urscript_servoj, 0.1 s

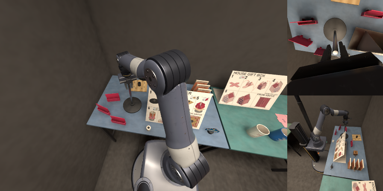R joints -41 41 66 -1 72 -168, 464 347 249, 2 0 -100, 48 -88 1, 27. Torso joints 555. Base. Head 10 53. Camera 14 167 772, 60 10 -80, 17 -99 0
servoj([-0.7131, 0.7194, 1.1590, -0.0118, 1.2522, -2.9254])
rq_move(192)
set_torso([0.555])
set_base([0.000, 0.000, 0.0000])
set_head([0.1670, 0.9223])

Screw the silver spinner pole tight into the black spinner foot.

servoj([-0.7122, 0.7213, 1.1553, -0.0121, 1.2550, -2.9203])
rq_move(250)
set_base([0.000, 0.000, -0.0003])
